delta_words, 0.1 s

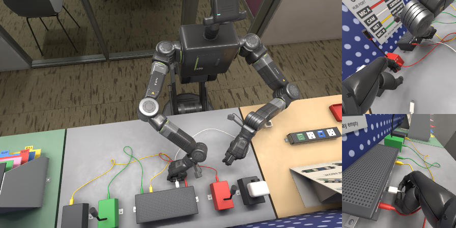R 44 1004 117, 2 89 -46, -100 1 -3, 0, tips 17 38 105, 20 53 107, 6 45 63, -10 42 56, -22 41 51. L 301 935 237, -18 98 -12, 42 18 89, 23, tips 17 -47 122, 21 -85 126, 3 -85 125, -9 -33 67, -19 -34 60. Base. Camera 1851, 2 90 44, 100 -2 0

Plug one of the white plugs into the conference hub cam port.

R right 1 near 5 tipaway 0t502509495i501490494m500499500r500500501l501499501 L right 0 close 1t500500500i500500501m500499500r500501500l500500500 B500500500
